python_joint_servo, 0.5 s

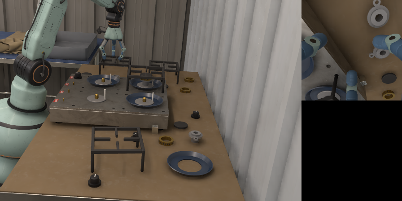R joints -53 7 102 -9 65 23, 264 334 164, -1 0 -100, 84 55 -1, 69, tips 0 -46 147, 35 20 146, -35 21 146. Torso joints 181. Base. Camera 450 -1466 659, 1 93 -37, 100 2 7
arm.servo_j([-0.919, 0.114, 1.786, -0.155, 1.135, 0.394])
arm.gripper.move(0.069)
arm.move_thumb(0.000, -0.046, 0.147)
arm.move_index(0.035, 0.020, 0.146)
arm.move_middle(-0.035, 0.021, 0.146)
torso.move(0.181)
base.move(0.000, 0.000, 0.000)

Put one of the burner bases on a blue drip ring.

arm.servo_j([-0.972, 0.306, 1.669, -0.175, 1.069, -0.127])
arm.gripper.move(0.080)
arm.move_thumb(0.000, -0.048, 0.147)
arm.move_index(0.042, 0.024, 0.147)
arm.move_middle(-0.041, 0.024, 0.147)
